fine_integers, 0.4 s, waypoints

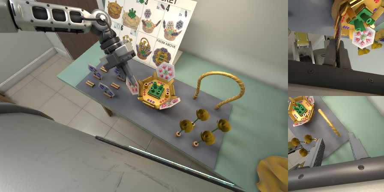R 386 -232 315, 34 41 -85, 77 -64 0, 50. L 356 158 118, -37 -59 -72, 31 -81 50, 4. Base. Head 19 60. Camera 103 21 505, 47 16 -87, 32 -95 0
38571,-23242,31522,-25471,-11933,-7313,5010,35591,15812,11770,24553,2481,-6064,427,0,0,0,3291,10510

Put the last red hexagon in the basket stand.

38563,-23235,31525,-25467,-11934,-7313,5010,35653,15627,11429,24576,2443,-6055,27,-25,1,1,3300,10492
